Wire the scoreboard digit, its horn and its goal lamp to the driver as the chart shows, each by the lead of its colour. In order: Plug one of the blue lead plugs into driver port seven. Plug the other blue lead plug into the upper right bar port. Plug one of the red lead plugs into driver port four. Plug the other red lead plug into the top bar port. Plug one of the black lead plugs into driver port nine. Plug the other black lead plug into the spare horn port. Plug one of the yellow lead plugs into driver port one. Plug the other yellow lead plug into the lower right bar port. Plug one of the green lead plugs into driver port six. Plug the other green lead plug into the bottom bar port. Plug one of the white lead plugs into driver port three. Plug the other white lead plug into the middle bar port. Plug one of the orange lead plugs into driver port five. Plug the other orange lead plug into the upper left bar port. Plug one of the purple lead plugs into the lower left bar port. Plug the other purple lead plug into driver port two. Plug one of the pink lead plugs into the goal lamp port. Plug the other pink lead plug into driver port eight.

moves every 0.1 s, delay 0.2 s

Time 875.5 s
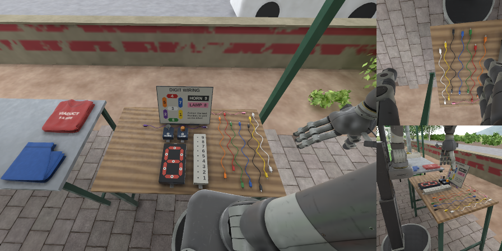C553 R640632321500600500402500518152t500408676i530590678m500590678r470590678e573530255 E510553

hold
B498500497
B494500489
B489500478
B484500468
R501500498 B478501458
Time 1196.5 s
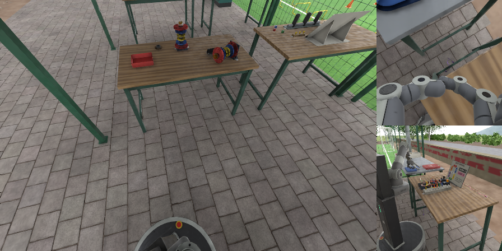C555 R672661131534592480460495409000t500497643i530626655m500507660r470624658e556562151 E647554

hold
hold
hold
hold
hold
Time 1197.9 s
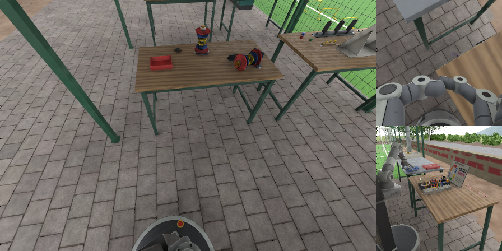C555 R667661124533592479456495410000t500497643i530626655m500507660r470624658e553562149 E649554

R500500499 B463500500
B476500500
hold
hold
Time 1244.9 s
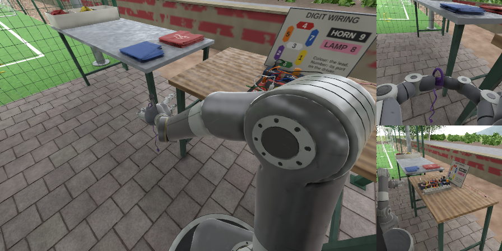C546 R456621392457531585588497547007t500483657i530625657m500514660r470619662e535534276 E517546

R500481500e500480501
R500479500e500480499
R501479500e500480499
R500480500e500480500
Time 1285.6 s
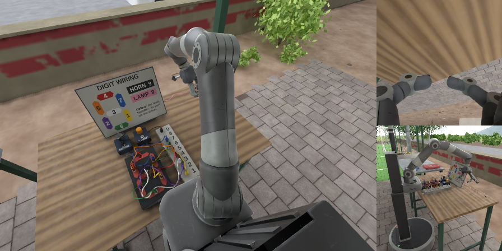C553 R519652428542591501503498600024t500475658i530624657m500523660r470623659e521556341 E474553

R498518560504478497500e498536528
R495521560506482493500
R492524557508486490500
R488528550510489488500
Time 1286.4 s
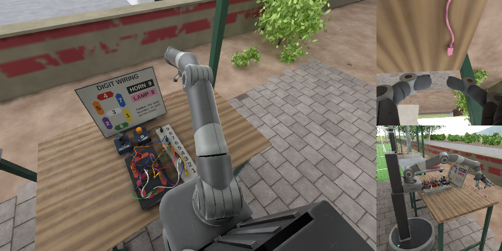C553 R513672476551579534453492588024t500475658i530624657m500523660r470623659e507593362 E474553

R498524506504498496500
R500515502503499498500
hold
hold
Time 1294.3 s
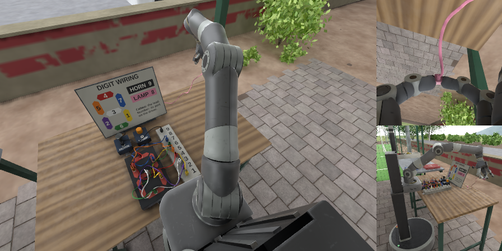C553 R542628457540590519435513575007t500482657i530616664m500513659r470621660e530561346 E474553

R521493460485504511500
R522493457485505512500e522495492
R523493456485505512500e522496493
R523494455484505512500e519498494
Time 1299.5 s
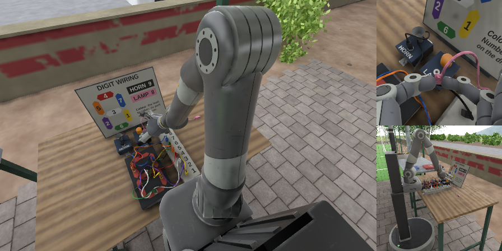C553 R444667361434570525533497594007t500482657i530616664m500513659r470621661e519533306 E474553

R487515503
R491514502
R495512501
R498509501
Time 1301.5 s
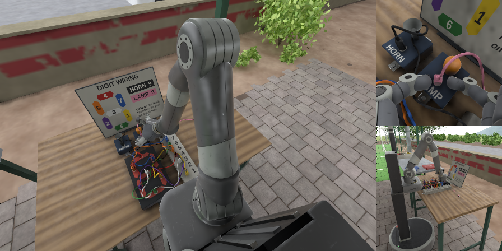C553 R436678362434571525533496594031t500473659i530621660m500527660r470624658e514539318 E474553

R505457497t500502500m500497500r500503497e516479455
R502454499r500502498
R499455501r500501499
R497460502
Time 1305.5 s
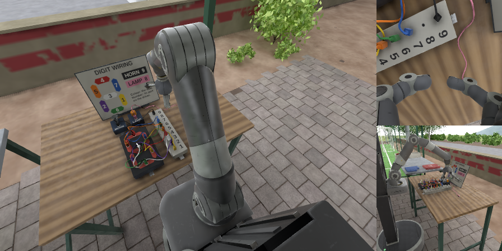C553 R477660412515598510488492599025t500475658i530624657m500523660r470624658e496548325 E474553

R527530538510489473500
R526530533510490477500
R522529526508492482500
R518528519506494487500
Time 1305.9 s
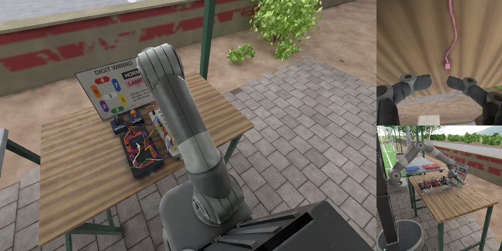C553 R491672430551582525468490594025t500475658i530624657m500523660r470624658e480564334 E474553

R513524513504496493500
R509519507502498497500
R504511502501499499500
hold
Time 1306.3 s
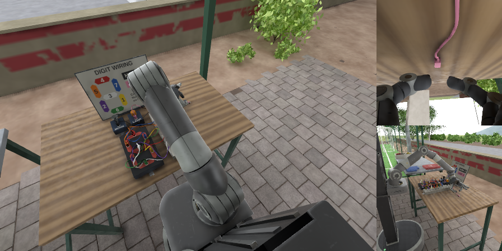C553 R498683439561571535460489591025t500475658i530624657m500523660r470624658e474575338 E474553

hold
hold
R503505501
R505509502
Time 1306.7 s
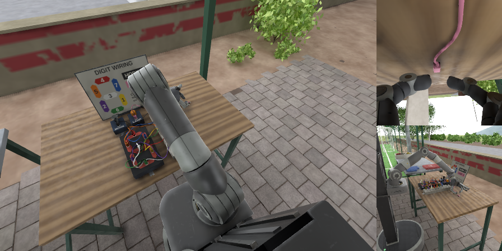C553 R499685439562570536460489591025t500475658i530624657m500523660r470624658e473575338 E474553

R506512502
R505512502500501500500
R503510501
R502508501
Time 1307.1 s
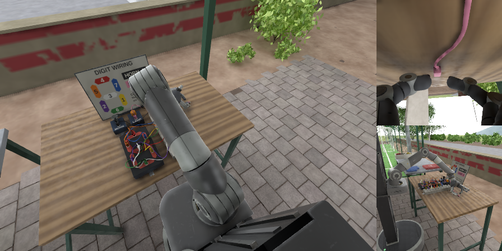C553 R501689440562570535460489591025t500475658i530624657m500523660r470624658e473578340 E474553

R501504500
hold
R500502500
hold
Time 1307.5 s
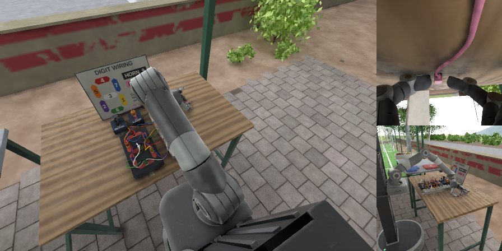C553 R502691440562570535461489591024t500475657i530625656m500523660r470624658e473580341 E474553

Rt500503501m500496500r500501499
Rt500504501m500495500
Rt500504500m500495500
Rt500504500m500495500
Rt500503500m500495500
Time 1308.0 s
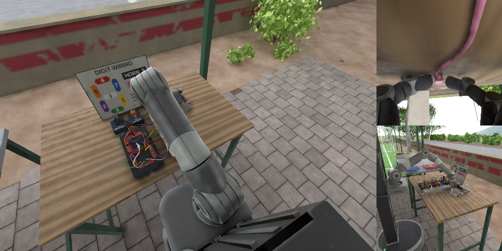C553 R502691440562570535461489591017t500478658i530625656m500519660r470623659e473579341 E474553

Rt500503500m500495500
Rt500503500m500495500
Rt500503498i500499501m500493496
Rt500512493i500495505m500480487r500499501
Rt500520487i500493506m500468475r500495504
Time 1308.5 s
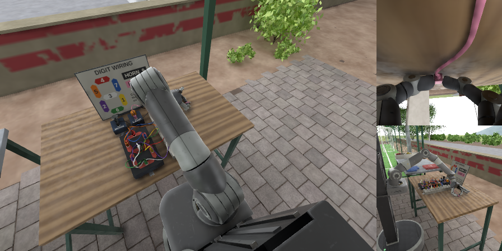C553 R501691440562570535461489591010t500481658i530625656m500515661r470622659e473579341 E474553

Rt500522485m500466473r500492507
Rt500523485i500493506m500465473r500491507
Ri500492506r500492506
Rr500492505
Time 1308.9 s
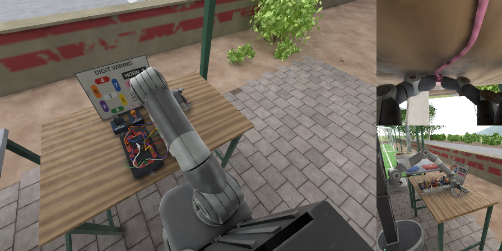C553 R501691440561570536460488591007t500482657i530623658m500513659r470617664e473579341 E474553

Rr500494504
R501502499i500492506r500494504
Ri500506495r500512491
Ri500510491r500517487
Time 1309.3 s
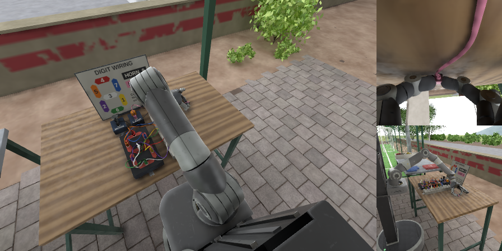C553 R501691440561570536460487591007t500482657i530621660m500513659r470608670e473579341 E474553

Ri500512488
Ri500506494r500510491
Ri500498502
Ri500496503
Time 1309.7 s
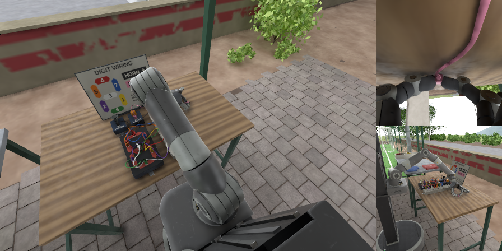C553 R501692440562570536460489591007t500482657i530630651m500513659r470623659e473580341 E474553

Ri500495504
hold
hold
hold
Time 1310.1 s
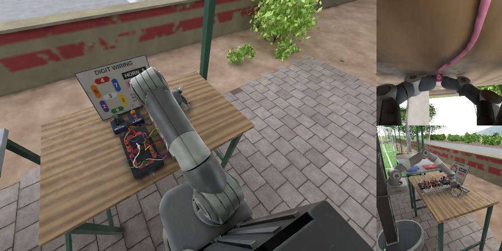C553 R501692440562570535461489591007t500482657i530626655m500513659r470626655e473580341 E474553

R500489497
R499476495499500501500
R497465493495504509500
R496461490489509517500
R494458489487511523500
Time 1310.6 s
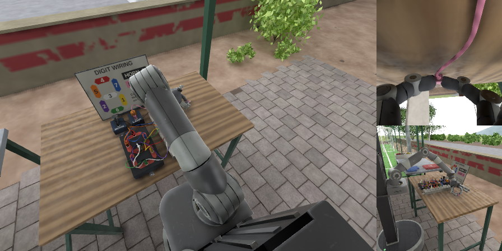C553 R501685438560572534461489592007t500482657i530625655m500513659r470626655e477572339 E474553

R490459486487512526500
R486461482487513528500
R484465480488514529500
R482469478490515529500
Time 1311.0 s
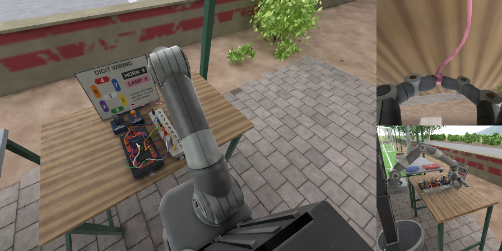C553 R497667432535593511480496598007t500482657i530625655m500513659r470626655e497558338 E474553

R479473476492515529500
R476477474495516529500
R474481472497518528500
R472485469500520527500
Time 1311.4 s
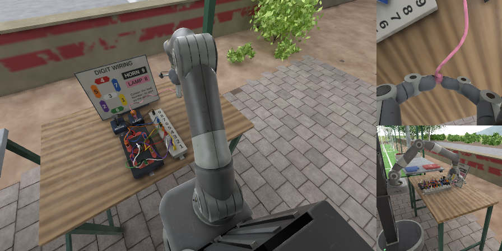C553 R487655422493600496501504600007t500482657i530625655m500513659r470626655e512549333 E474553

R470489468503521525500
R471492469505521520500
R473496471507521516500
R476500475508520512500e508483463
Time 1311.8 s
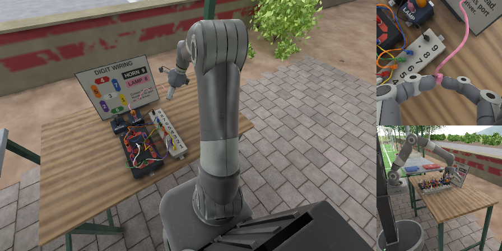C553 R473648409457590507529507595007t500482657i530625655m500513659r470626655e519537317 E474553

R482503480507516508500
R486505484506513505500
R485506485506513505500
R488505488505510504500
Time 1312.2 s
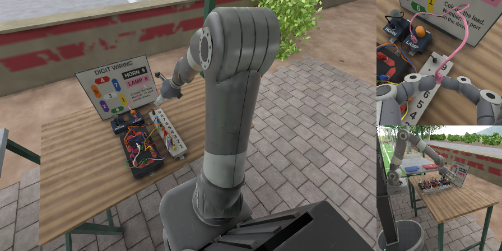C553 R464648399448580530553503585007t500482657i530625655m500513659r470626655e521531303 E474553

R495505493503506502500
R497506497502505501500
R496506497502504502500
R497506496502504501500
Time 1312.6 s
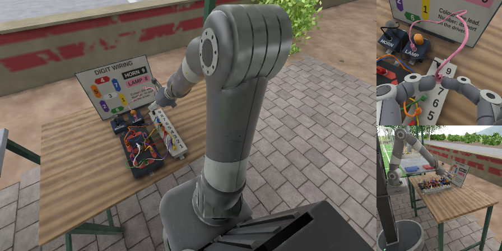C553 R460651395450576542564500577007t500482657i530625655m500513659r470626655e521530300 E474553

R497506497503505501500
R496506496503504501500
R497507496502504501500
R498510497502505501500
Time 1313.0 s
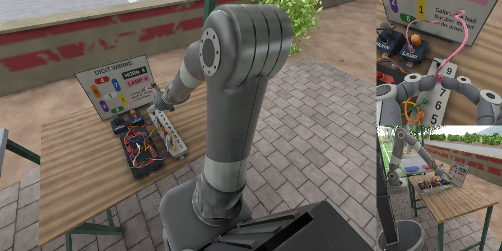C553 R458654394452573548569498572007t500482657i530625655m500513659r470626655e521530300 E474553

R498513498502505501500
R499511499502503501500
hold
hold
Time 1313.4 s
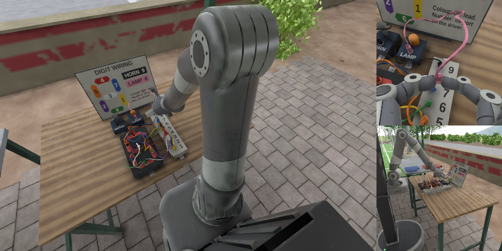C553 R457658393454571553574497568007t500482657i530625655m500513659r470626655e516531302 E474553

hold
R499501500
R497504502
R495509505
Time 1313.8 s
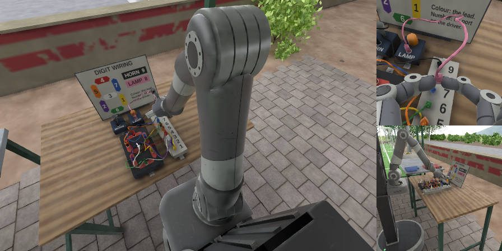C553 R457659393454571554574497567007t500482657i530625655m500513659r470626655e516531302 E474553

R493515508
R492519508
R494520506501501500500
R496520504
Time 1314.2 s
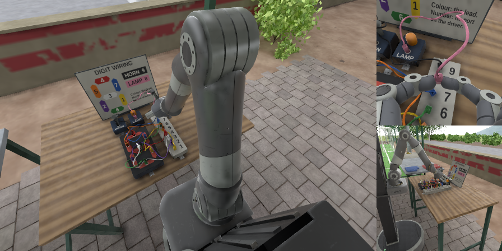C553 R455664395454571554574497567007t500482657i530625655m500513659r470626655e511535309 E474553

R497518503
R498516502
R499512500
R500509500
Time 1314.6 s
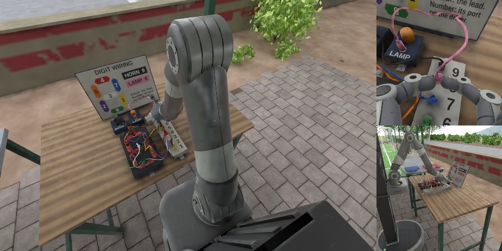C553 R453673397454571554574497567007t500482657i530625655m500513659r470626655e505539316 E474553

R501508500
R500508500
R499507500
R499507501
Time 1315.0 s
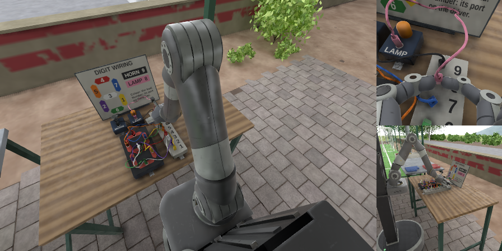C553 R453677397454570554574497567007t500482657i530625655m500513659r470626655e503541318 E474553

R499509501
R499510501
hold
hold
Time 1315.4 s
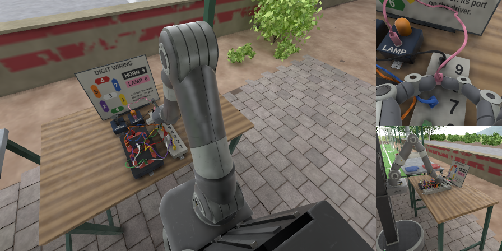C553 R452679398454570555575497567007t500483657i530625655m500513659r470626655e502542321 E474553

hold
R500503500t500512493m500480488
R500501500t500500499m500499500
R500500500t500498500m500501500
R500498499t500497500m500502500
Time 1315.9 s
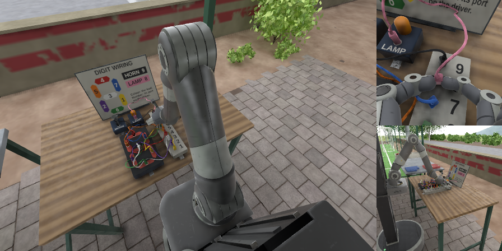C553 R453680397455570555575497567007t500482657i530625655m500513659r470626655e502542320 E474553

R503488495500499500500t500497500m500503500
R507477491t500492500m500508500
R509470489500496500500t500485501i500500501m500518500r500499501
R507470489499493500500t500482507m500523508e532484479
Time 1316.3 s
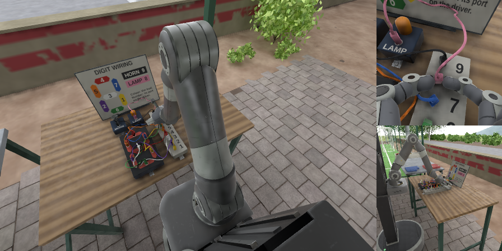C553 R454676395454570554574497567014t500479657i530625655m500516660r470626655e505538315 E474553

R507470491499492501500t500481514i500499501m500521513
R506471492500491501500t500487512
R503475493500490501500i500499501m500505506
R502477495499490501500
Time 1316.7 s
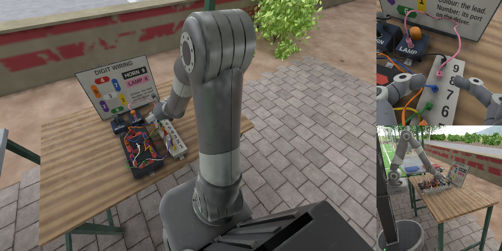C553 R457662391449570549567497574058t500460666i530625657m500541670r470625656e517532305 E474553

R502478496499490501500
R503478495499490500500
R502476495499490500500
R500470494499487501500t500499500
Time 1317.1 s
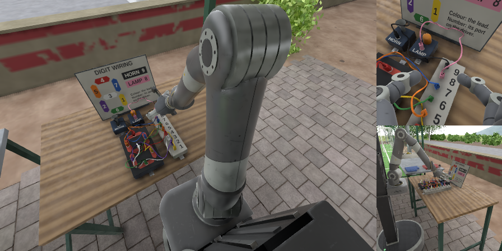C553 R458652388441570541555498583065t500455671i530625657m500543673r470625656e522530297 E474553

R499465493499484501500
R499463492499484501500
R499463491499486501500
R499468489499489500500
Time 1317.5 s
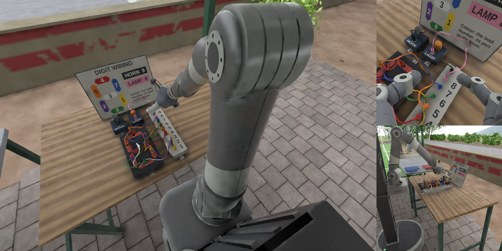C553 R458638385434570527537499593066t500454671i530625657m500543673r470625656e523528290 E474553

R500480486500493500500
R500491487500496501500
R500498492
hold
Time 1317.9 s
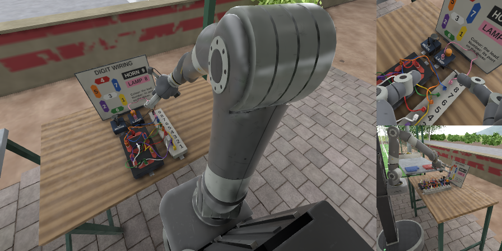C553 R458626379431570518525499597066t500454671i530625657m500543673r470625656e523527284 E474553

hold
hold
hold
hold
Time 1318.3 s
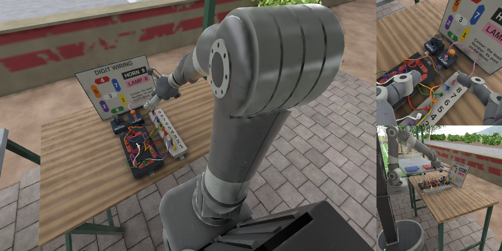C553 R458626378430569517524500597066t500454671i530625657m500543673r470625656e523527284 E474553

hold
hold
hold
hold
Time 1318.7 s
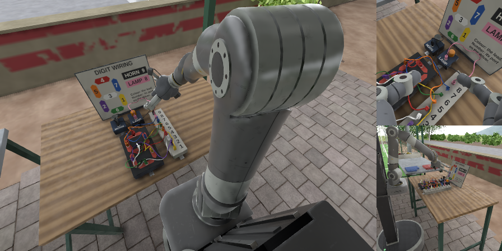C553 R458626378430569517524500597066t500454671i530625657m500543673r470625656e523527284 E474553

hold
hold
hold
hold
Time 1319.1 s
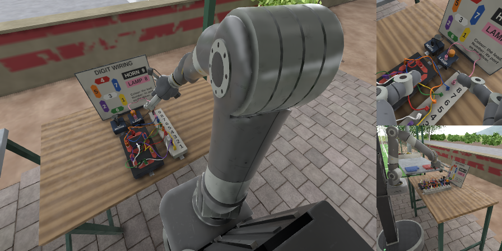C553 R458626378430569517524500597066t500454671i530625657m500543673r470625656e523527284 E474553

done
